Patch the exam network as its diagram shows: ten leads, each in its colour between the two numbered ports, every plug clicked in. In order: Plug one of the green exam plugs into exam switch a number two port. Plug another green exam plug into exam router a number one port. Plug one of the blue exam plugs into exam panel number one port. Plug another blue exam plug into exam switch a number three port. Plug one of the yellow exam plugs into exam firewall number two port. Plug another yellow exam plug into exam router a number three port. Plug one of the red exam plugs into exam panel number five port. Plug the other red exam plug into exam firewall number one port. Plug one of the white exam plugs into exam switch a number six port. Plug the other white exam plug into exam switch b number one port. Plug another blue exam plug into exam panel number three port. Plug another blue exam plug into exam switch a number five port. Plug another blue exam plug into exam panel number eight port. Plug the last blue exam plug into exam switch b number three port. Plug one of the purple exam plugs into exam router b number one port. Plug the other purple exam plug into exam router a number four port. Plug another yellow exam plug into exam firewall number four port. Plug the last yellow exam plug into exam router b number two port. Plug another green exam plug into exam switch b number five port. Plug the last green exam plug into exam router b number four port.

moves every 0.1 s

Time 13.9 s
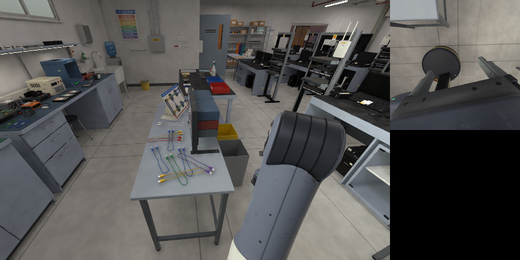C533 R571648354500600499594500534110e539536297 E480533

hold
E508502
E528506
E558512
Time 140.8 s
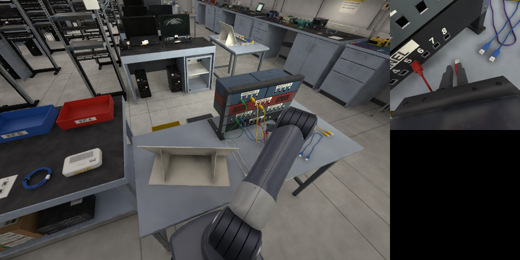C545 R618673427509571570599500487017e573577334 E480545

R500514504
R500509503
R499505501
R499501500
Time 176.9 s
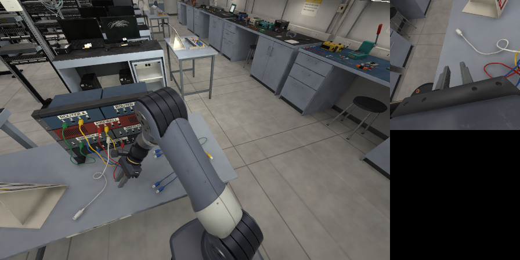C545 R407660323446569452433500574026e477550316 E480545

R452508480500486500500
R453508480501486500500
R453507480501486500500
R453507480501486500500
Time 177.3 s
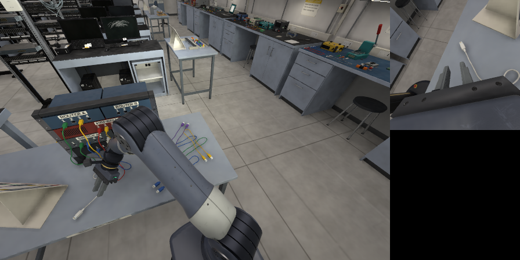C545 R386664314459570442419500558026e462562314 E480545

R454507481500486500500
R457506482500487500500
R464505485501489500500
R474503489501492501500
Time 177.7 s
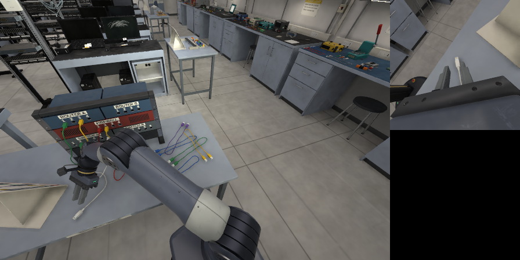C545 R368667307471571436409501541026e449578311 E480545

R485502493500496501500
R493500497
hold
hold
hold
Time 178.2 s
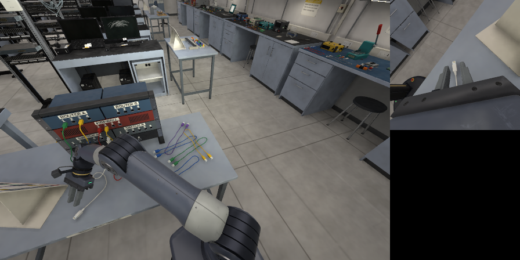C545 R365667306472571435408500540026e447583310 E480545

hold
hold
R502499500
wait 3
R502502498
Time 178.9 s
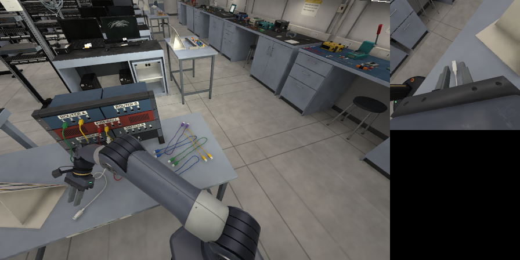C545 R365667306472571435408500540026e447583310 E480545

R502507496500501500500
R502514493500503500500
R502518491500504500500
R502520491501504500500
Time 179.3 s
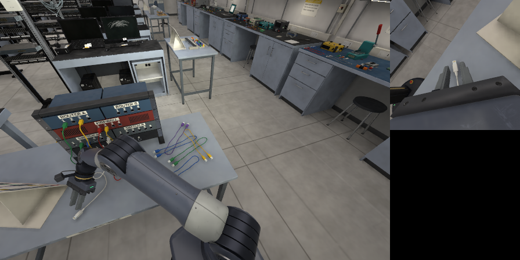C545 R366673303470571436410500543026e446583309 E480545

R502519492501503500500
R501516494
R501513497
R500509499
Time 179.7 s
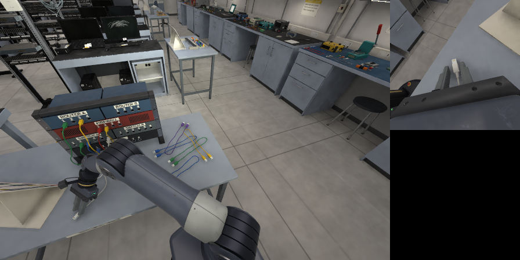C545 R366680301468571437411500545026e445586309 E480545

R501506499
R501502499
hold
R501499500500500500474
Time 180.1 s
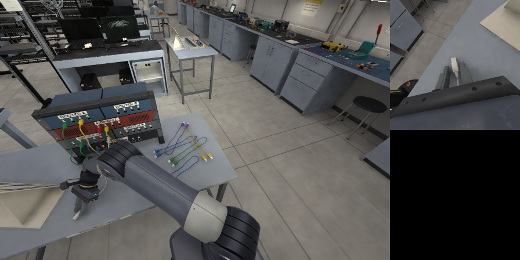C545 R366682301468571437411500545026e444587309 E480545

hold
hold
R501498499
hold
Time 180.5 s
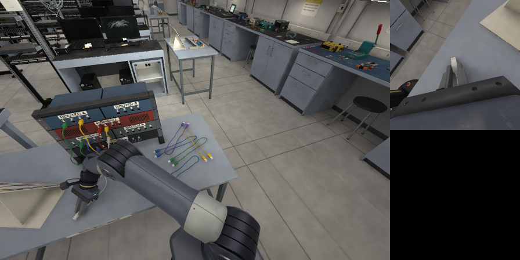C545 R366682301468571437411500545013e444587309 E480545

hold
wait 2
R501495500
R501491500
R501484500500502500500
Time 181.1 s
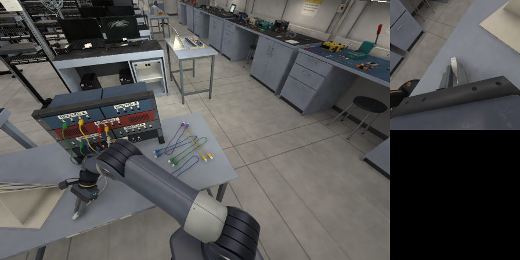C545 R366681301468571437411500545013e444586309 E480545

R501479501500503500500
R501476503501506500500
R501477504502510499500
R502477506502514498500
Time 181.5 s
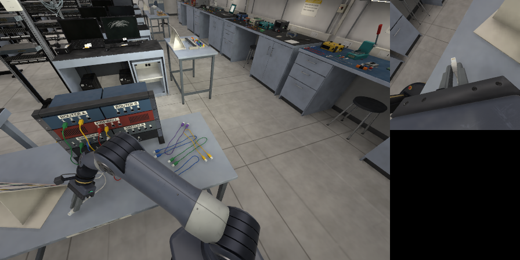C545 R366671302463572442416500554013e448577307 E480545

R502479507502516498500
R502480508503517498500
R502480508503517498500
R502480508502517498500
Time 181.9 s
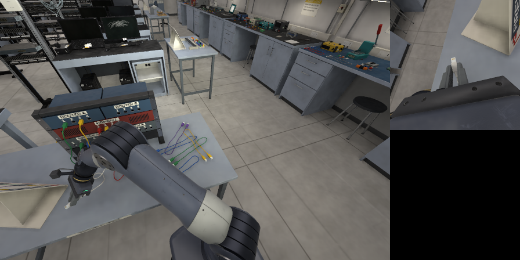C545 R366663306452576455432500573013e454564304 E480545

R502480508502517497500
R502480508502517497500
R503480509502517497500
R503480509502517497500
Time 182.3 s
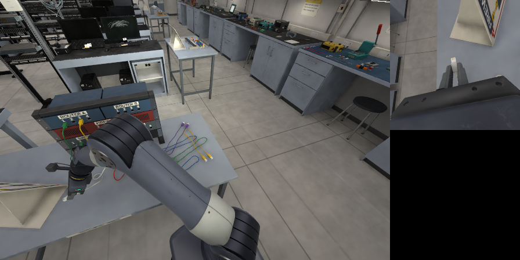C545 R367654310446579471453500588013e459555299 E480545

R503480508502517497500
R503480508501518497500
R504481508501517497500
R505482509501517497500
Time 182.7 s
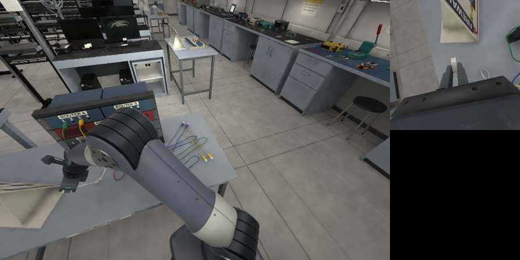C545 R368646313444582487478500597013e464548294 E480545

R507483510501518498500
R510487513500518498500
R512490517500517499500
R515494519500517500500
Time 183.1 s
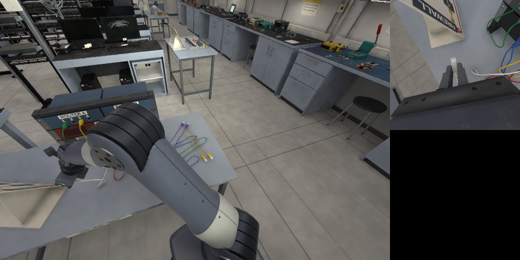C545 R371641319445584502504500600013e469544292 E480545

R518496521500518501500
R519497522501518501500
R519498522501518501500
R518498522500518502500
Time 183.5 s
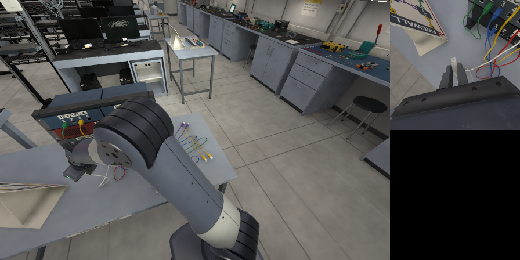C545 R378639329446583518530499595013e473541291 E480545

R519498522500519501500
R520498522501519501500
R520497522501518501500
R520497521500518501500
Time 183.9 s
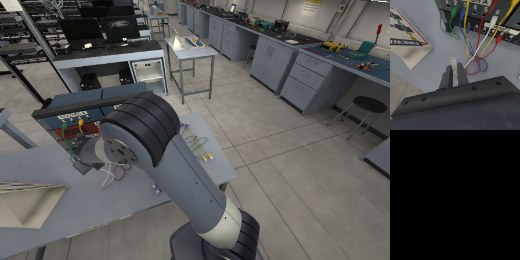C545 R386639338452581532555499584013e476539291 E480545

R519498521501518501500
R519498522501518501500
R519498524501518502500
R517500527503518502500
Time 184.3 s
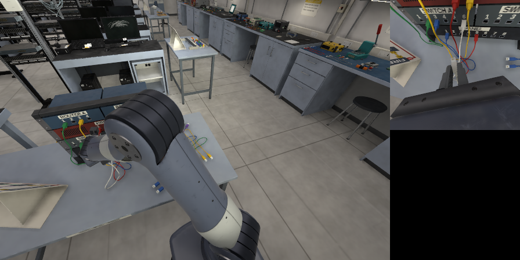C545 R394638348461580545575500566013e477538292 E480545

R514502529505517502500
R510503533506516504500
R509504536507516505500
R506505535507514504500
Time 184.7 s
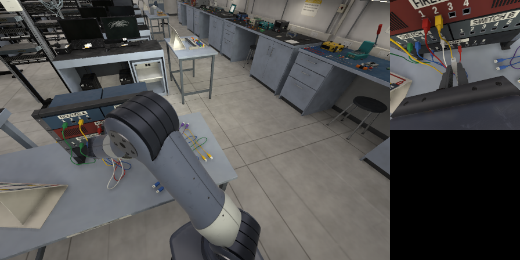C545 R399640363470574560589499545013e474542296 E480545

R504506534507511503500
R501508531505508502500
R498510527503505501500
R496510522501502501500
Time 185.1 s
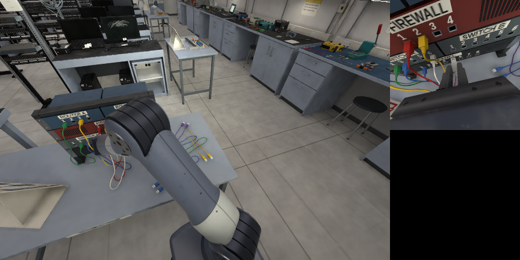C545 R399644376476568569594499534013e468548302 E480545

R496509518
R496506512
R498503507
R500501503
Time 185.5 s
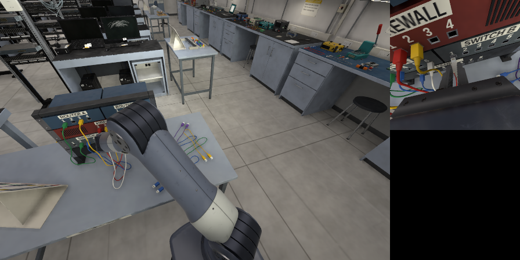C545 R397647382476568569594500533013e466553306 E480545

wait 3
R501499500
hold
R502499501
R502498502
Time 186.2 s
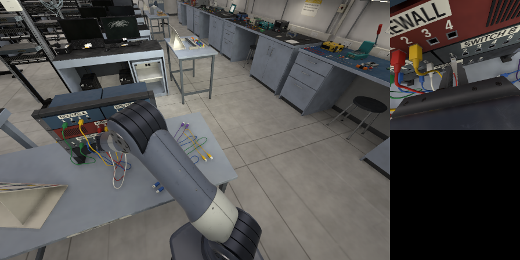C545 R397647383476568569594500533013e466553307 E480545

R501498502
R501498502
R501499502
R500499502
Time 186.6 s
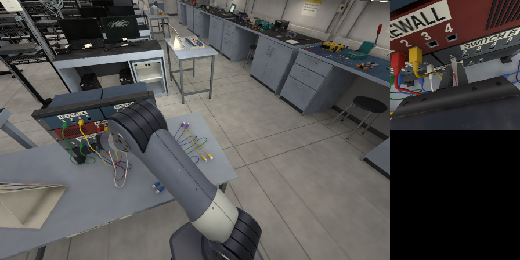C545 R397647384476568569594500533013e466553307 E480545

R500499503
R499499504
R499499505
R499499506
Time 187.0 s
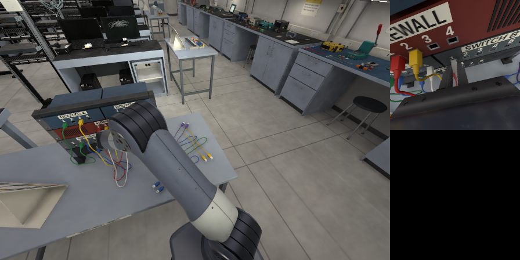C545 R396647385476569569594500533013e465554308 E480545

R499499506
R499500507
R498500509
R498500510
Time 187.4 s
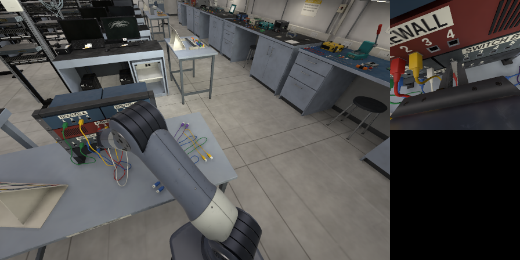C545 R396647387476569568594500533013e465555309 E480545

R498500510
R501500501500500500500
R501500501501500501500
hold
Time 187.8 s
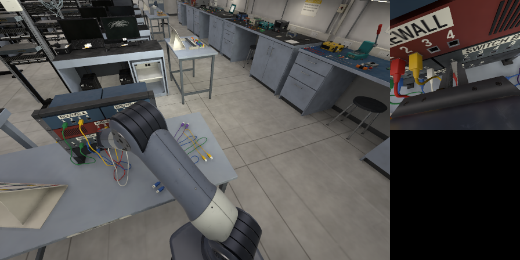C545 R396647386476569569594500533013e465554309 E480545

hold
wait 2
R502500500501500500500
R502500499
hold
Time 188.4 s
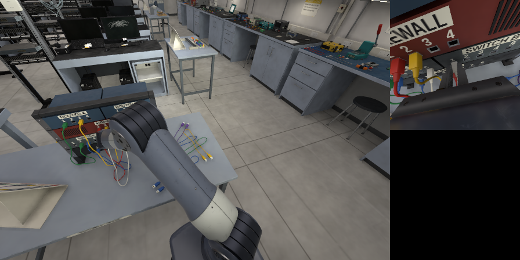C545 R396647386476568569594500533013e465554308 E480545

hold
hold
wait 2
R502500498500500500515
R502499498500500500508
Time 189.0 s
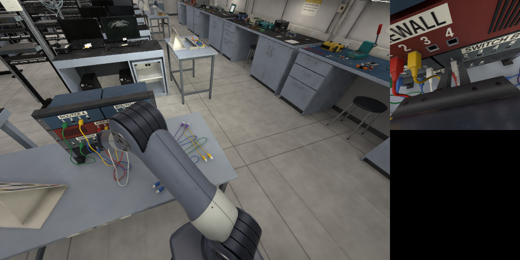C545 R396647386476568569594500534022e465554308 E480545

R501498499
hold
R501498499
R502496496
R504493492500500500505
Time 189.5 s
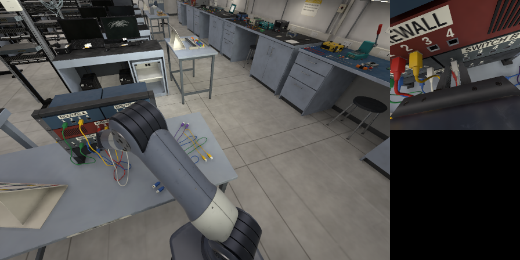C545 R396647385476568569594500533021e466554308 E480545

R506489487
R506484483
R507480481499498500500
R507477481499495499500
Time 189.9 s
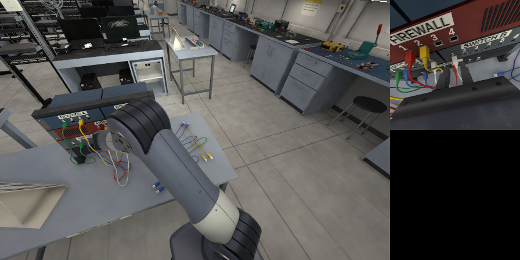C545 R398641379475568569594500535026e470548303 E480545

R505473481499492499500
R503471481498488499500
R502468482497485499500
R503466483497483498500
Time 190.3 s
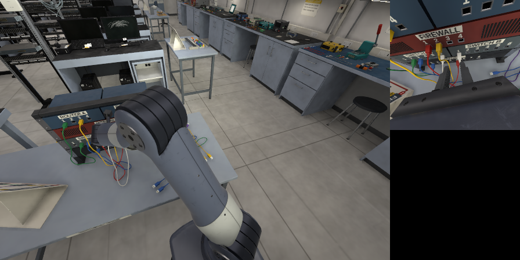C545 R400628370465571561586499550026e479539297 E480545

R502466484497483498500
R502467484497483498500
R502466483497483497500
R503466482498482497500
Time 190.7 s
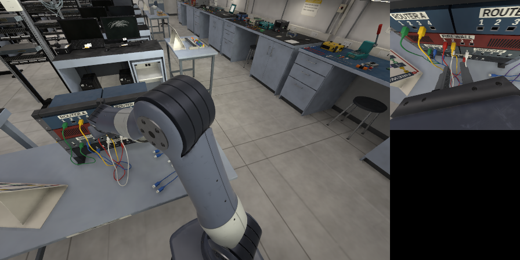C545 R400613363454575548571499570026e490532292 E480545

R503468482498482498500
R504475484498482498500
R505486488498482497500
R507500492498482497500
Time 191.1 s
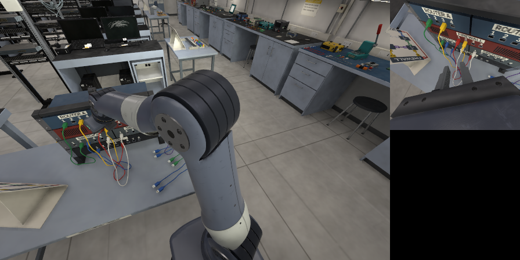C545 R401603357446578532550499587026e496529289 E480545

R508512494499482498500
R510521497500482499500
R510525498500482499500
R512527498500482498500
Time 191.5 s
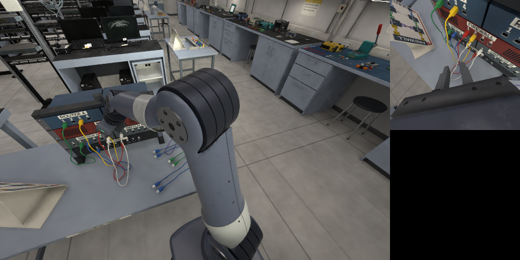C545 R405611355441579515524500597026e496530293 E480545

R514529497500482499500
R518531495500482500500
R522532492500482501500
R526535490500482502500
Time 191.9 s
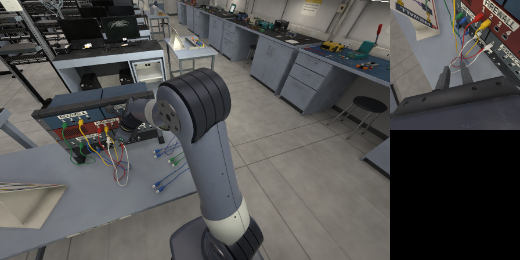C545 R412625352439579499498500600026e495533300 E480545

R529537489500482502500
R530537488500482503500
R531537487499482503500
R532537488499482503500
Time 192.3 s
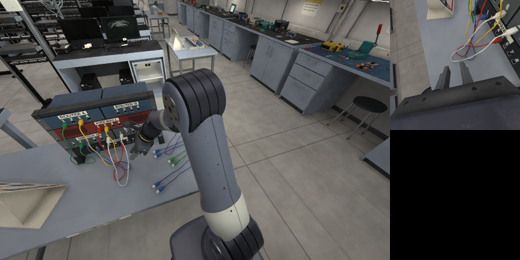C545 R425641347438577481471500596026e495537309 E480545

R531537488499482503500
R532538487499482502500
R531537488499483502500
R530535488498484502500
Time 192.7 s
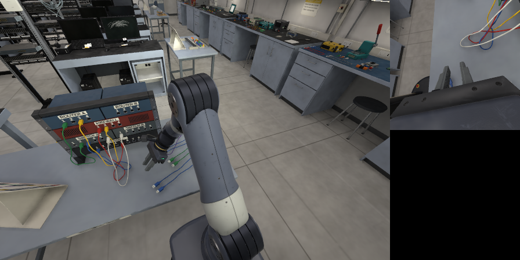C545 R438658342442573464447500585026e495545321 E480545

R527531489498485502500
R522525491499488502500
R515516494500492501500
R508508497500496500500
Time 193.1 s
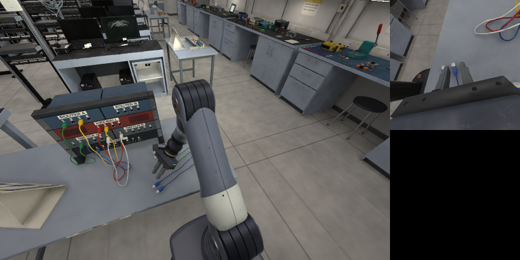C545 R447668339447571453433500574026e495552330 E480545

hold
hold
hold
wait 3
R500500499
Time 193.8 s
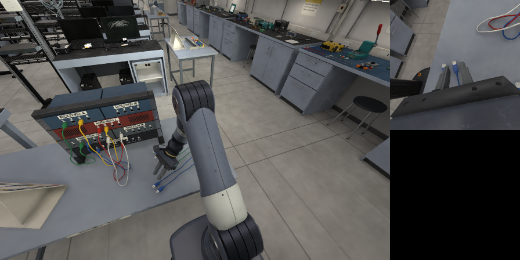C545 R448669338448571452432500573026e495553331 E480545

hold
hold
hold
R501502498
R501506497
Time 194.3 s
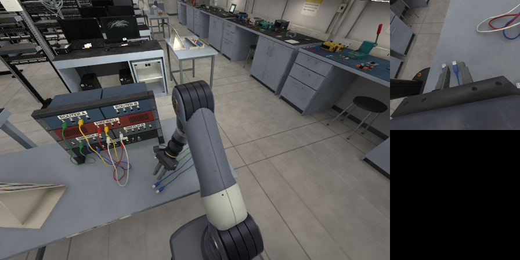C545 R448670338448571452432500573026e494553331 E480545

R500512495
R499516494
R499517494
R499516495
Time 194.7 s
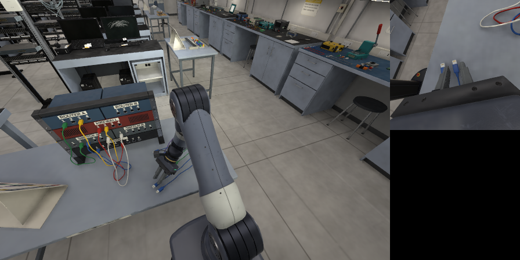C545 R447677336448571452432500573026e492557334 E480545

R500514497
R500511499
R500507499
R500504499
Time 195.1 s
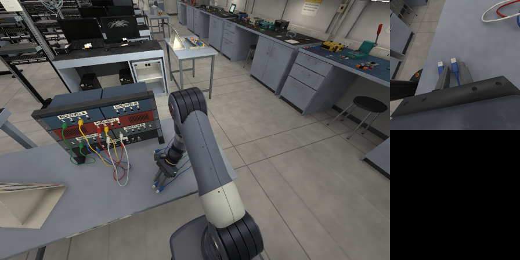C545 R447682335448571452432500573026e491561336 E480545

hold
hold
R501499499500500500474
hold
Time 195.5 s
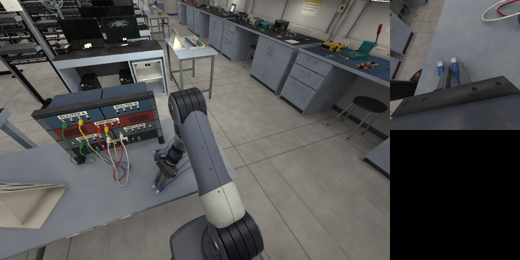C545 R447682335448571452432500573017e491561336 E480545

hold
hold
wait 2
R501496500
R500492500
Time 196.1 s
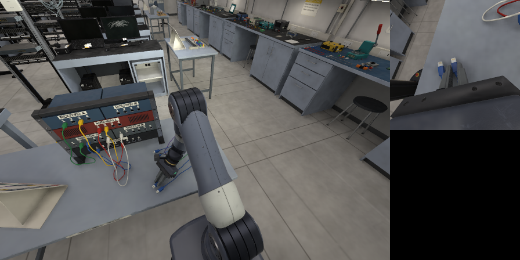C545 R447681335448571452432500573013e491561336 E480545

R498484499500501500500
R496477497500503500500
R490470494500506500500
R483465492500509500500
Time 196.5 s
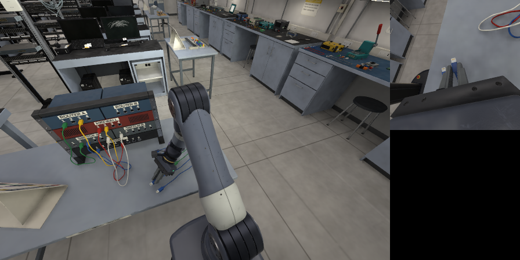C545 R444672334446571455436500577013e492553330 E480545

R476462490500513500500
R471461489501515500500
R469460488500516500500
R469460487500517500500
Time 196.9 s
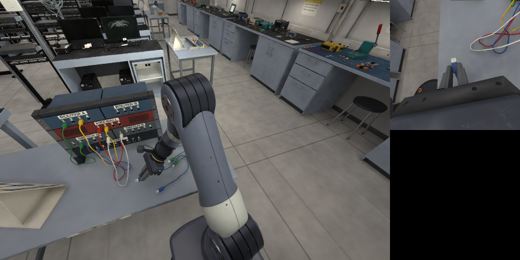C545 R432656330439572468454500589013e492540313 E480545

R470461488500517500500
R471461488500517500500
R471466492500516500500
R472472497500516499500
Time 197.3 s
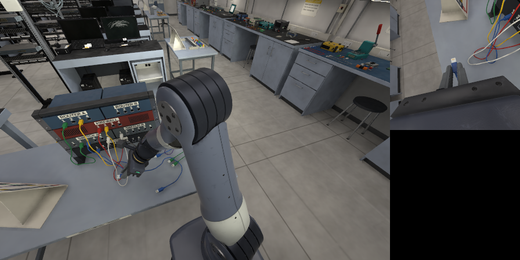C545 R419640325433573485478500597013e496531296 E480545

R472483505500517497500
R474494512500517495500
R475503518500516495500
R476508522500516494500
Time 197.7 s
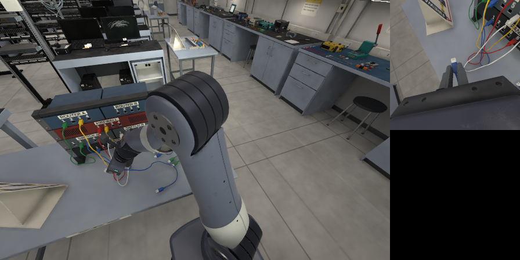C545 R407636330436577501502500600013e492531293 E480545

R477511524499517494500
R478511524499517494500
R478511523499517494500
R478510523498517494500
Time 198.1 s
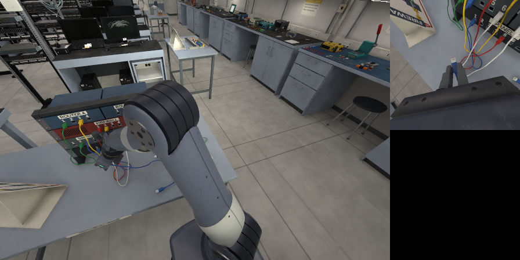C545 R396642340447583515527500596013e481537296 E480545

R480510521498517495500
R483510520499517496500
R487510517500517499500
R490509515502517502500
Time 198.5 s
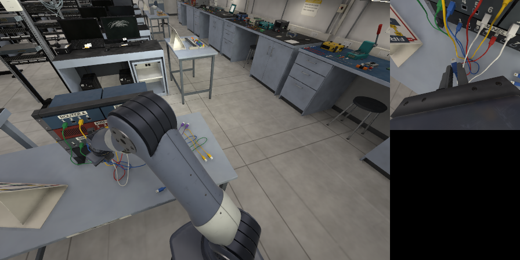C545 R388646349457587525550500587013e472544300 E480545

R494509513503517504500
R496509510504517505500
R497509510504518505500
R498508510504517505500
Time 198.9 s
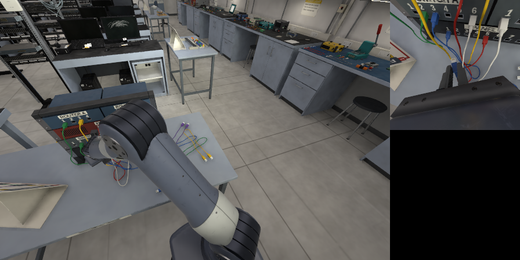C545 R385651354460582541571499571013e467548300 E480545

R498509510505517504500
R498509510506517504500
R498508510506517504500
R497508511506517504500
